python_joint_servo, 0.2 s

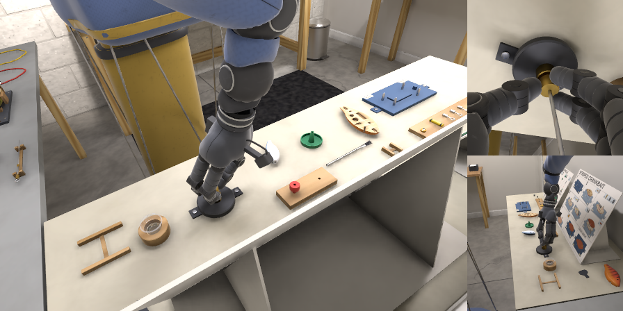R joints 97 22 -125 116 -70 6 -106, 543 -134 53, -24 -20 -95, 29 -95 13, 8, tips 0 -15 176, 15 14 177, -15 18 177. Torso joints 828. Base. Camera 913 -294 484, -65 37 -66, 57 82 -10
arm.servo_j([1.696, 0.387, -2.183, 2.024, -1.219, 0.107, -1.853])
arm.gripper.move(0.008)
arm.move_thumb(0.000, -0.015, 0.176)
arm.move_index(0.015, 0.014, 0.177)
arm.move_middle(-0.015, 0.018, 0.177)
torso.move(0.828)
base.move(0.000, 0.000, 0.000)

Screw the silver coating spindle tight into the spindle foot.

arm.servo_j([1.654, 0.513, -2.119, 2.013, -1.174, 0.149, -1.488])
arm.gripper.move(0.000)
arm.move_thumb(0.000, 0.007, 0.165)
arm.move_index(0.015, -0.001, 0.170)
arm.move_middle(-0.015, 0.001, 0.171)
